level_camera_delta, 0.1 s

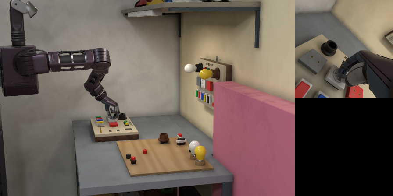R -192 495 2135, 1 100 0, 98 -1 18, 3, tips 13 35 104, 20 49 105, 6 53 107, -8 34 56, -18 33 50. Base. Camera 564, 0 18 98, 100 2 0

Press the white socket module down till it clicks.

R500501501500500500521t498479503i500500500m500500501l500500500 B500500500
